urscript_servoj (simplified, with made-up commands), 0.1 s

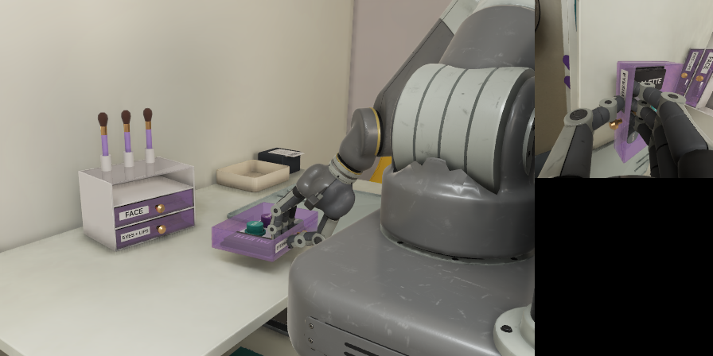R joints 96 48 48 130 -25 2 -47, 457 -293 82, 56 9 -82, 81 12 57, 0, tips 0 -11 175, 30 11 179, 0 11 179, -30 11 179. Torso joints 776. Base. Camera -69 484 460, 58 -77 -26, -79 -61 1
servoj([1.6730, 0.8387, 0.8338, 2.2607, -0.4400, 0.0323, -0.8242])
rq_move(255)
set_thumb([0.000, -0.011, 0.175])
set_index([0.030, 0.011, 0.179])
set_middle([0.000, 0.011, 0.179])
set_ring([-0.030, 0.011, 0.179])
set_torso([0.776])
set_base([0.000, 0.000, 0.0000])

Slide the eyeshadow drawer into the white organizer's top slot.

servoj([1.5086, 0.7135, 0.7934, 2.2839, -0.3130, -0.0298, -0.6934])
set_thumb([0.000, 0.017, 0.158])
set_index([0.030, -0.007, 0.171])
set_middle([0.000, -0.007, 0.170])
set_ring([-0.030, -0.008, 0.169])
set_base([0.000, 0.000, -0.0001])
